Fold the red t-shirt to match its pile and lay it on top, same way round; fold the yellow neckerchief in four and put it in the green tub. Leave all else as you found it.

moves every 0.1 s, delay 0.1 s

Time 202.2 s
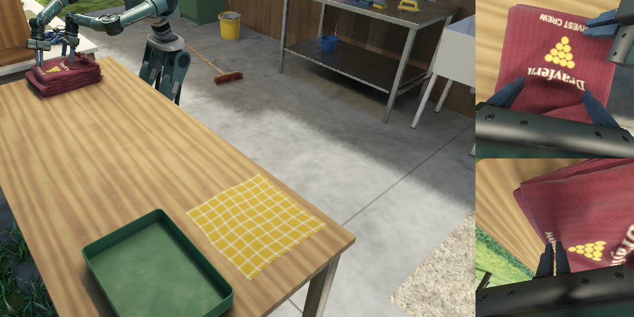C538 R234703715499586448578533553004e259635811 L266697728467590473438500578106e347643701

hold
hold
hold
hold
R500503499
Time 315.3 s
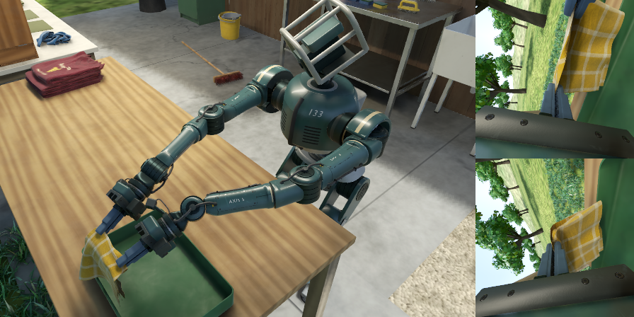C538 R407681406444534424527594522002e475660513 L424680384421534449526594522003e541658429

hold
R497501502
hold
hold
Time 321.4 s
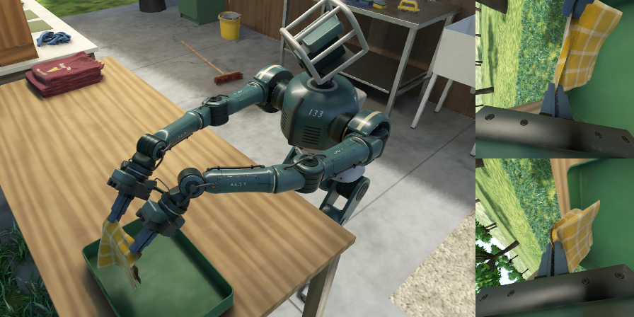C538 R415676411457563435551576540002e479650510 L432676390435564459550577540003e540650431

R499503501500500501500 L501503499e501496500
R499507500 L501506499499499500500e503498498
R498512500499500502500 L500510498498500501500
R498514499498500503500 L499514498499500502500
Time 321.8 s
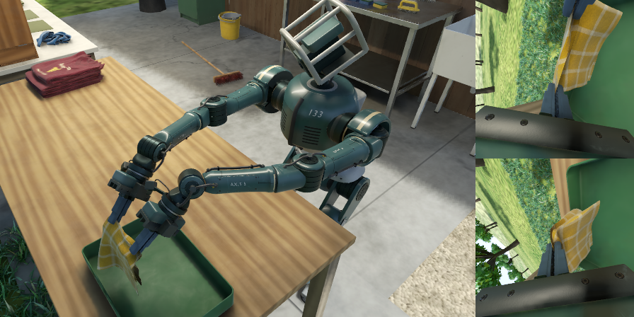C538 R415678411456562435550577539002e476652512 L432678390434563458550578539003e541650430

R497517499498500503500 L498517497498500503500
R496518498498500504500 L497517497497500503500
R494518496496500505500 L495518494496500504500
R491518494495500505500 L492518493495500505500
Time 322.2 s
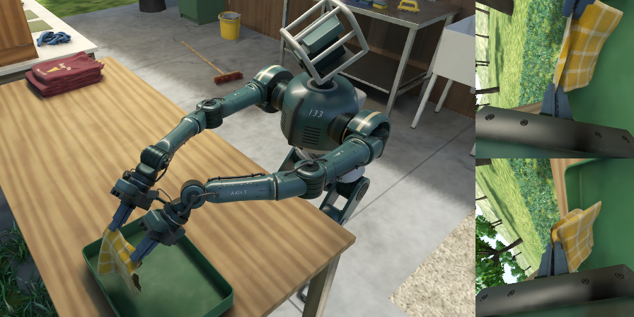C538 R413685410453556432545582536002e473657515 L430685389431558456546581536003e542654428

R490517494496500506500 L492517493495500506500
R493515495496500505500 L494515494496500505500
R501514500500501501500 L502514500500500500500
R507514507504501496500 L509513506504499495500
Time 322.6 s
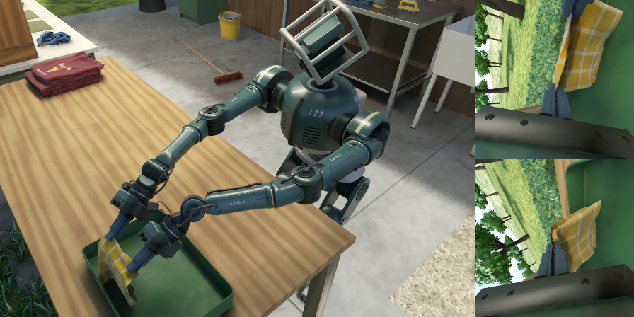C538 R411692408450551430541585533002e475662513 L428692387428553454541585532003e541659429

R513513511506500493500 L514513509506499493500
R514514513507500491500 L515514511507500492500
R513515512507500491500 L515515511507500491500
R513515511507501491500 L514515510507500491500
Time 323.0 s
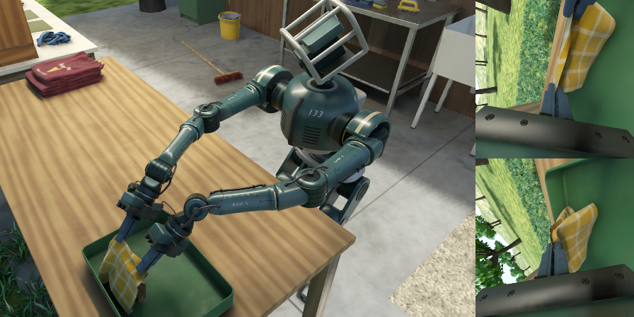C538 R417698413457562435550577540002e470662518 L434697392435564459550577540003e544659425

R512516511508501491500 L513516510507500491500
R513516511508500491500 L514516510507500491500
R513516510507500491500 L514516509507499491500
R513516511507500491500 L514516509507499491500
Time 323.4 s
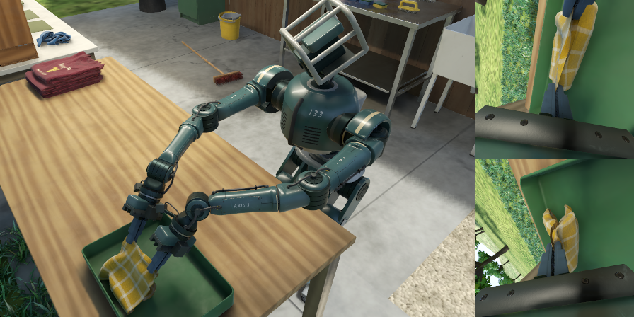C538 R422704417465573441559566547002e469662519 L439704396444575466559566547003e545659424

R512516511508500492500 L513516510507500492500
R512516511508500492500 L513516510507500492500
R512516510507501491500 L513516509507500492500e499499500
R512517511507501491500 L513516509507500491500e497500503
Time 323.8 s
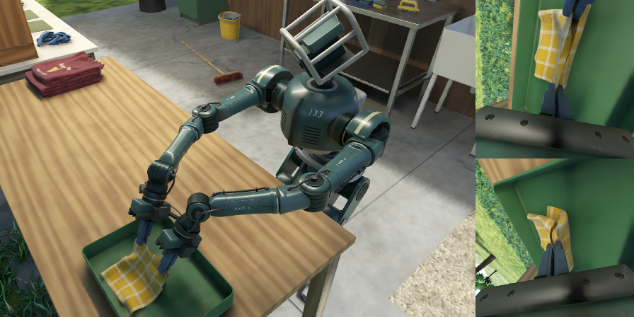C538 R428711421474582449566553553002e470664519 L445711400453584474566553553003e545660424

R513516511507500492500 L513515509507500492500
R513514511507500493500 L514515510506500492500
R513516511506500493500 L514515510506500493500
R512515511506500493500 L513513510506499493500
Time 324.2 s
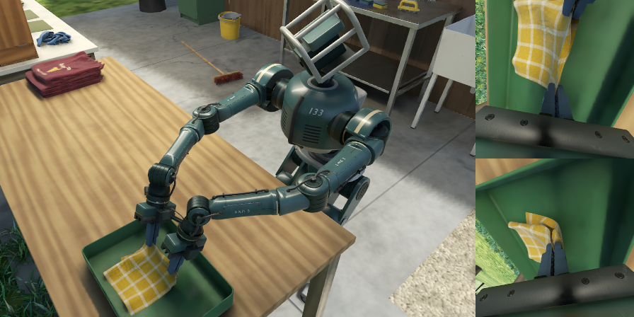C538 R433717425484589457572541557002e470665519 L450717404463591482572540557003e545662424

R511513511506500494500 L512512509505499493500
R510510510505500495500 L511511508504500494500
R508508508504500496500 L509508506503500496500
R505506506503500497500 L506505504502500497500
